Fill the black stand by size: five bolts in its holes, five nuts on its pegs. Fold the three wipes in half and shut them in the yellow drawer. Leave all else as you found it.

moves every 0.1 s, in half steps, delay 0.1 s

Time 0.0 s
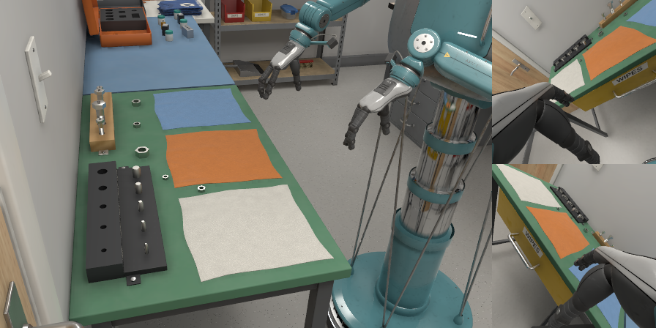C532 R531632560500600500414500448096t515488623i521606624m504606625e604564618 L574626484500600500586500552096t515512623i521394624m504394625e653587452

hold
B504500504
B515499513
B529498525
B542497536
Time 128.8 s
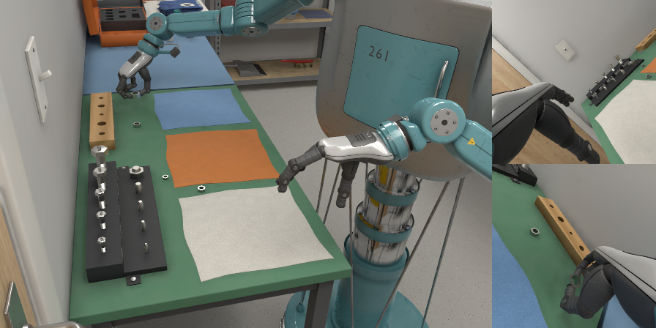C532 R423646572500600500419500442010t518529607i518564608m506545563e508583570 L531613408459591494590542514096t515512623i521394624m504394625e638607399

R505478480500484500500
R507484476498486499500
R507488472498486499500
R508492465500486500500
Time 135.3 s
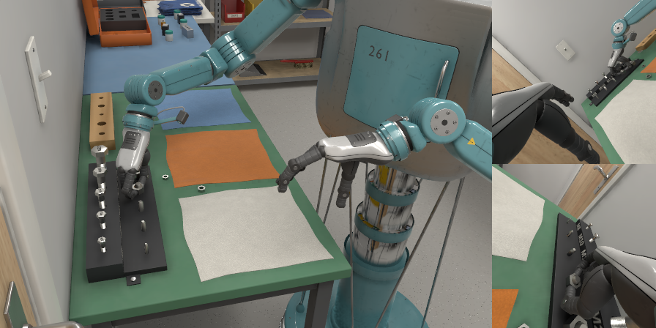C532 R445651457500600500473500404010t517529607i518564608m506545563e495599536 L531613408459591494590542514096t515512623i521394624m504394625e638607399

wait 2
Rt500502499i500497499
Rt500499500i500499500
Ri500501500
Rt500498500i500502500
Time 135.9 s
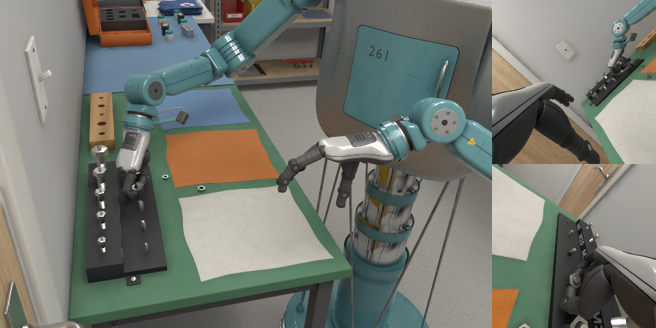C532 R445651457500600500473500404011t517528607i518564608m506545563e495599536 L531613408459591494590542514096t515512623i521394624m504394625e638607399

Rt500498500i500503499
Rt500497501i500503500
Rt499495500i499506499m500499504
Ri499505500m500499506
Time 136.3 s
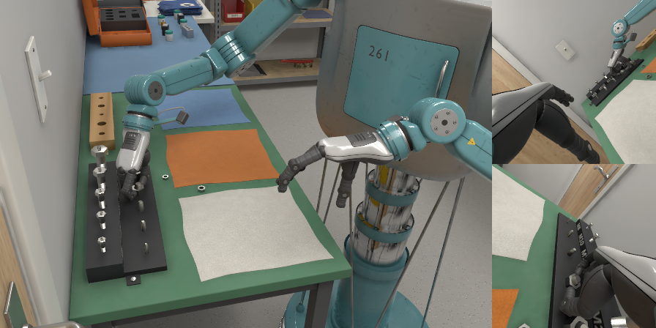C532 R445651457500600500473500404017t517525607i517569608m506544563e495599536 L531613408459591494590542514096t515512623i521394624m504394625e638607399

Ri499503500m500501507
Rm500500506
Rm500500505
Rm500499504
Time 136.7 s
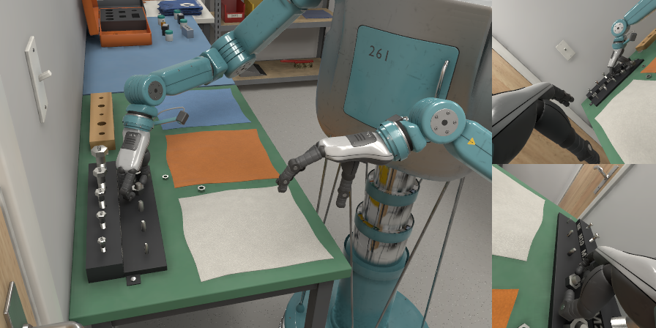C532 R445651457500600500473500404021t516522607i517572608m506544572e495599536 L531613408459591494590542514096t515512623i521394624m504394625e638607399

hold
hold
R500484500
R502466501
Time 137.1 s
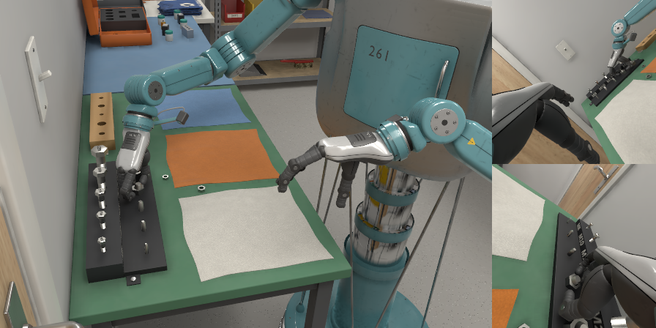C532 R445650457500600500473500404021t516522607i517572608m506543574e495598536 L531613408459591494590542514096t515512623i521394624m504394625e638607399

R502456505
R502458513
R499460530
R500466548
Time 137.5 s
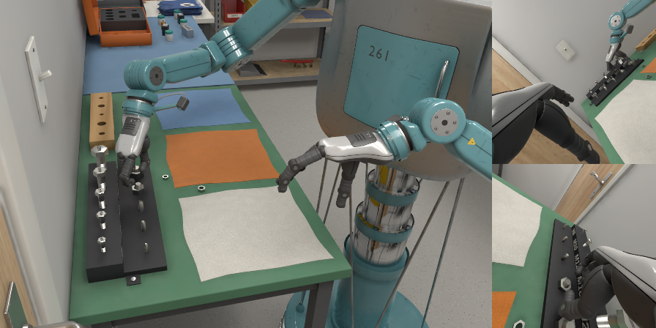C532 R446640461499600500473500404021t516522607i517572608m506543574e494595540 L531613408459591494590542514096t515512623i521394624m504394625e638607399

R499480559
R495494562t500501500
R491500566501504498500
R488500571501508498500i500499500e520486546
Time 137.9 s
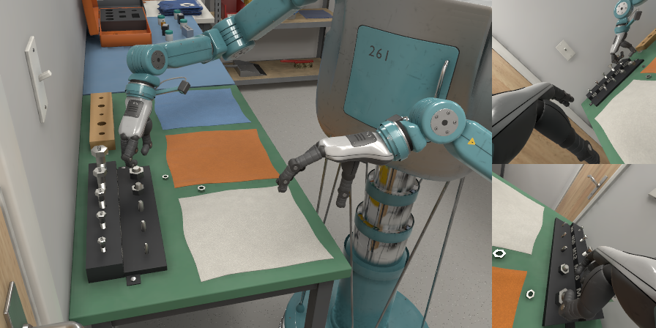C532 R445638473500600500472500404020t516522607i517572608m506543574e496591551 L531613408459591494590542514096t515512623i521394624m504394625e638607399

R485500576500512500500
R483502580500514500500
R482502582500514500500t500502499i500498499
R480502585500516500500i500499500
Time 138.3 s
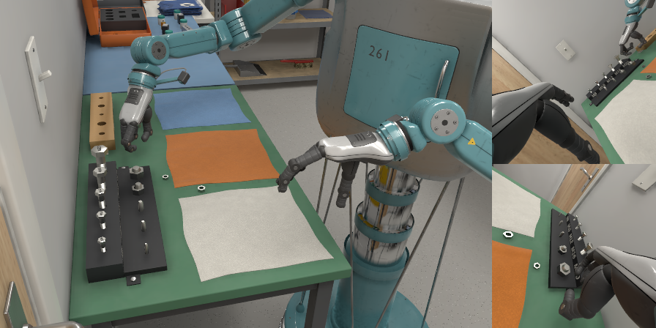C532 R441638491500600499462499408018t516524606i517570607m506543574e501588560 L531613408459591494590542514096t515512623i521394624m504394625e638607399

R479502587502518501500i500498499
R478502584503518499500t501501500i500499500
R479502582501516498500i500498500
R477502581500514500500i500500501
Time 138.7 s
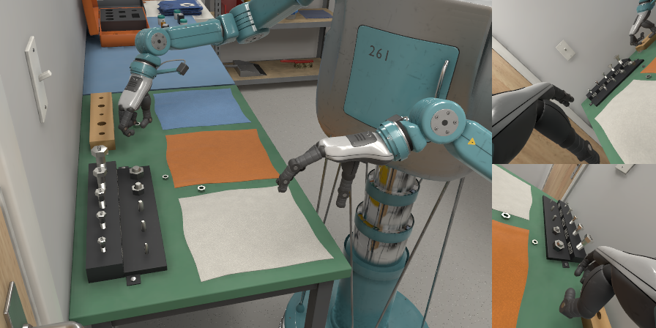C532 R437639509500600499451499413016t517525606i517568607m506543574e507586567 L531613408459591494590542514096t515512623i521394624m504394625e638607399

R479504578500512500500t500501500i500499500
R482502573502512501500t499500500i500501500
R483502566502508501500
R485504563502506501500
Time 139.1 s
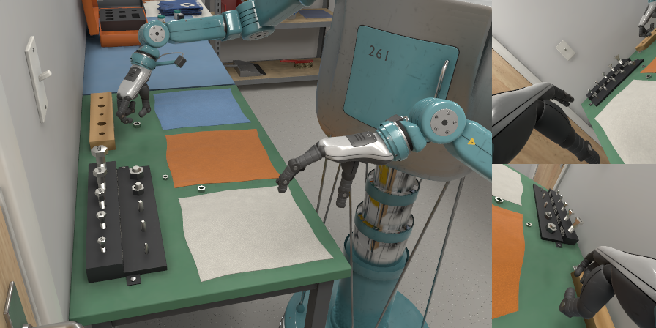C532 R433639524500600499445499417016t517525606i517569608m506543574e510585570 L531613408459591494590542514096t515512623i521394624m504394625e638607399

R488510555
R490516550t501500500
R492526543501500498500i500499500
R493536537
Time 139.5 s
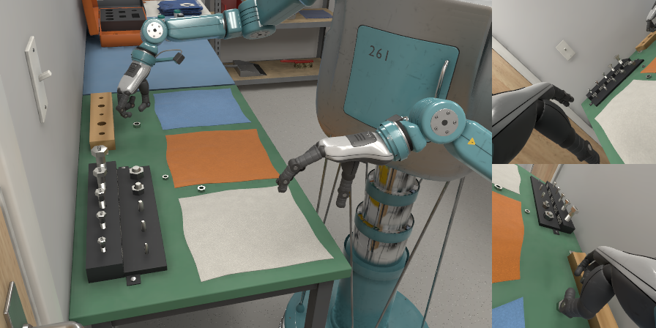C532 R431643534500600500444500417016t517525606i517569608m506543574e511585570 L531613408459591494590542514096t515512623i521394624m504394625e638607399

R494538531
R495532525
R496520516
hold
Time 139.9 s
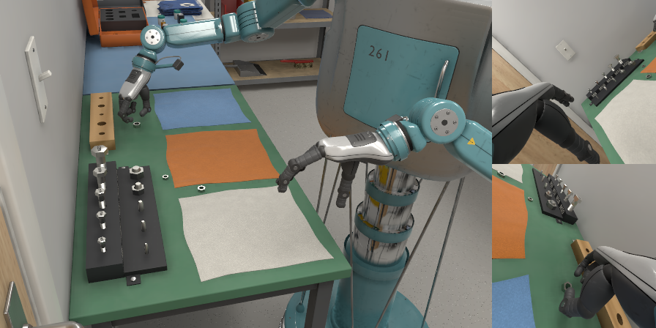C532 R430649538500600500444500417016t517525606i517568608m506543574e510587568 L531613408459591494590542514096t515512623i521394624m504394625e638607399

hold
hold
hold
R500504500
R500508500
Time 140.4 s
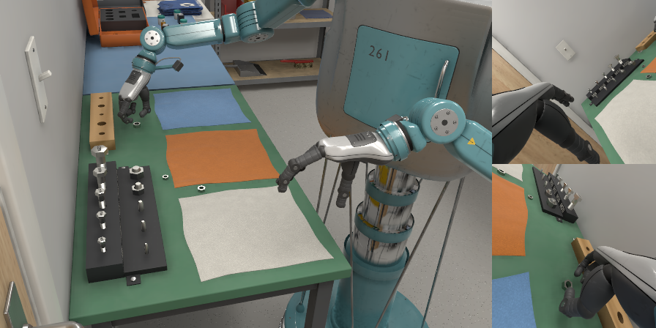C532 R430649538500600500444500417016t517525606i517568608m506543574e510587568 L531613408459591494590542514096t515512623i521394624m504394625e638607399

R500512500
R500512500
R500512500
R500512500
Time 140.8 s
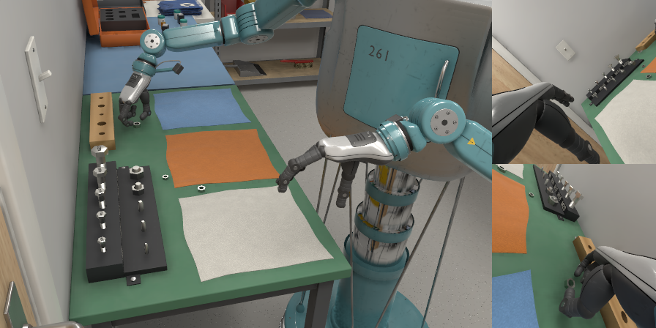C532 R430652538500600500444500417016t517525606i517568608m506543574e509588567 L531613408459591494590542514096t515512623i521394624m504394625e638607399

R500512500
R500512500
R500510500
hold
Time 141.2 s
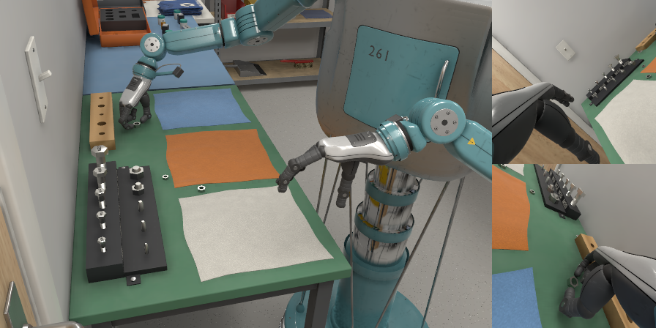C532 R430654538500600500444500417016t517525606i517568608m506543574e509589566 L531613408459591494590542514096t515512623i521394624m504394625e638607399

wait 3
R500502500
hold
R500504500
hold
R500506500
Ri500501501
R502504501
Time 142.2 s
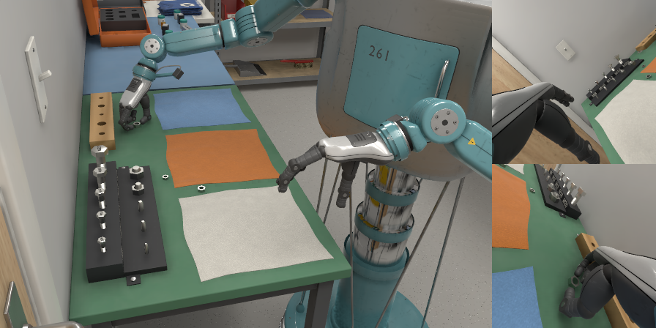C532 R430654538500600500444500417016t517525606i517568607m506543574e509589566 L531613408459591494590542514096t515512623i521394624m504394625e638607399

hold
Rt499500500
Ri499502501
hold
Ri499502502
Rt500501500i499501501
Rt501505500i500496501
hold
Ri501496500
Ri500495500
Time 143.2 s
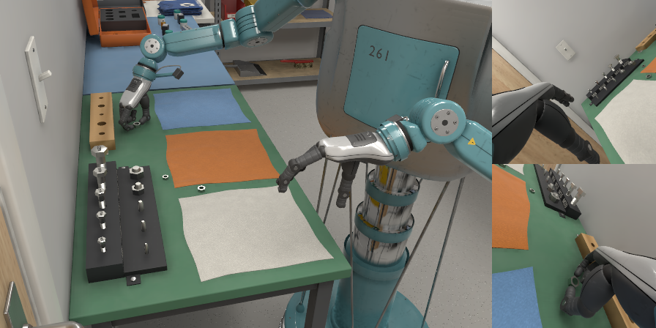C532 R430654538500600500444500417010t517530606i517566607m506543574e509589566 L531613408459591494590542514096t515512623i521394624m504394625e638607399

Rt500501500
Rt500502500i500496500
Rt500502500i500496500
Rt500503500i500496500
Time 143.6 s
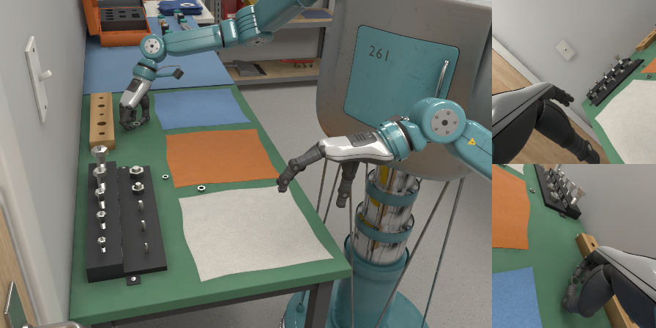C532 R430654538500600500444500417006t517532606i518562607m506543574e509589566 L531613408459591494590542514096t515512623i521394624m504394625e638607399

Rt500499500i500499500
Rt500501499i500498499m500500498
Rm500500497
Rt501503499i501497499m500500497
Rm500500497
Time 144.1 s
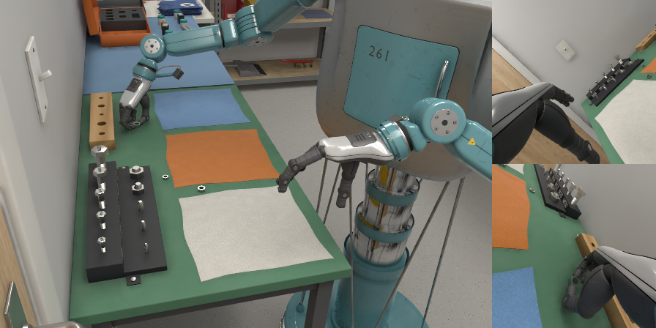C532 R430654538500600500444500417006t518532606i518562607m506544571e509589566 L531613408459591494590542514096t515512623i521394624m504394625e638607399

Ri500496499m500500497
Rm500500497
R502504501m500500497
Rt500503499m500500497
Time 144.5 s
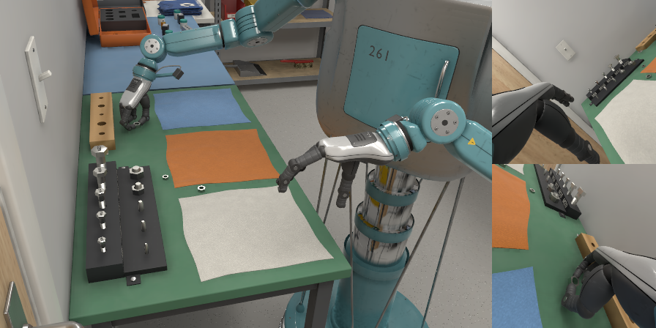C532 R430654538500600500444500417006t518532606i518561607m507544567e509589566 L531613408459591494590542514096t515512623i521394624m504394625e638607399

hold
hold
R502496501m500501499
R502488501
R500482500
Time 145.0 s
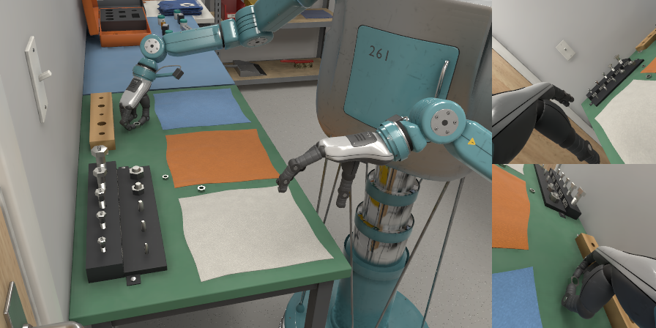C532 R430653538500600500444500417006t518532606i518561607m507544565e509589567 L531613408459591494590542514096t515512623i521394624m504394625e638607399

R500480500
R500480500
R500482500
R500488500
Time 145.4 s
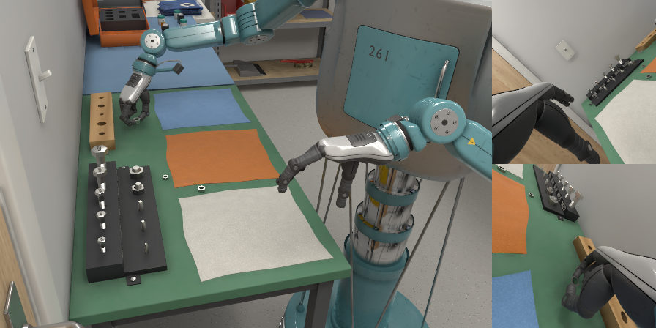C532 R430649538500600500444500417006t518532606i518561607m506545565e510587568 L531612408459591494590542514096t515512623i521394624m504394625e638607399

hold
hold
hold
R501488494500496500500
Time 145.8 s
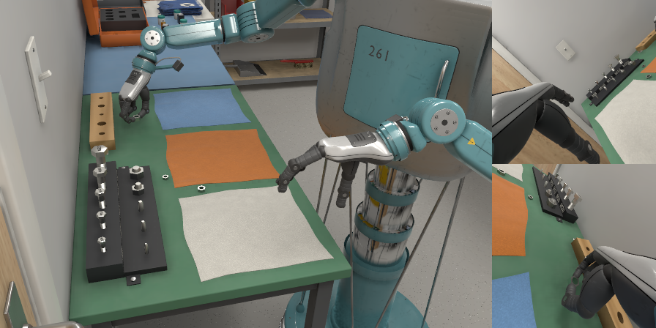C532 R430649538500600500444500417006t518532606i518561607m506545565e510587568 L531613408459591494590542514096t515512623i521394624m504394625e638607399

R503476486500494500500
R503470479500492500500
R505472475500492500500
R507478472500492500500
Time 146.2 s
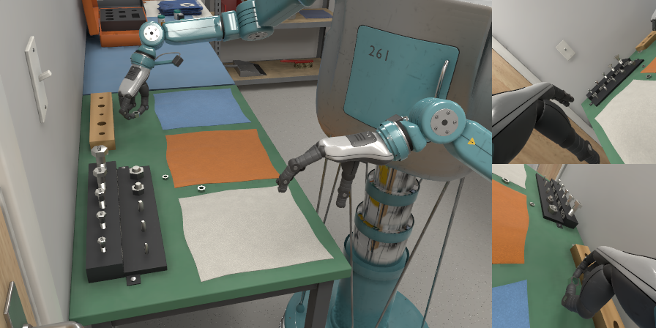C532 R431643534500600500449500414006t518532606i518561607m506545565e509585569 L531613408459591494590542514096t515512623i521394624m504394625e638607399

R509486468500492500500
R510490462500492500500
R513492457498492499500
R514492451498492499500
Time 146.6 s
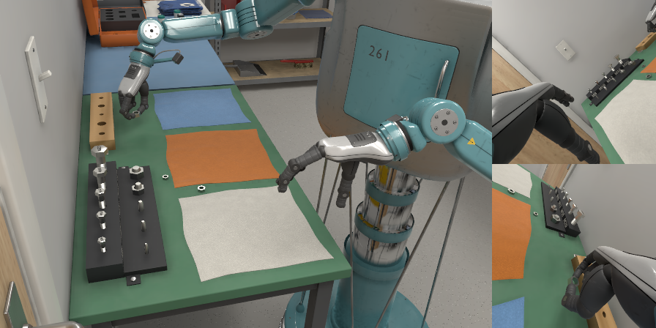C532 R433641526500600500454500411006t518532606i518561607m506545565e509585569 L531613408459591494590542514096t515512623i521394624m504394625e638607399

R516492447500492500500
R518492444500492500500
R520492440500492500500
R520494436500494500500
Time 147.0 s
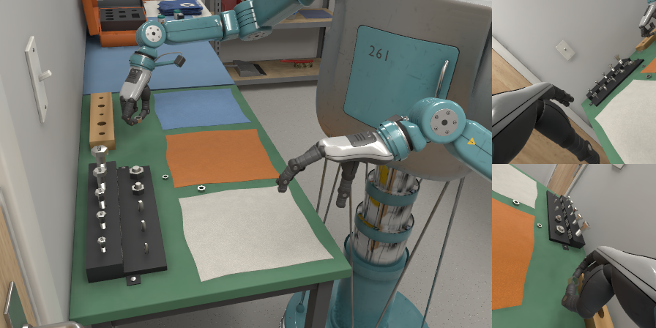C532 R437639514500600501459501409006t518532606i518561607m507545565e508586568 L531613408459591494590542514096t515512623i521394624m504394625e638607399

R521494434500494500500
R520494431497494501500
R520496431497492501500
R521498429498494499500
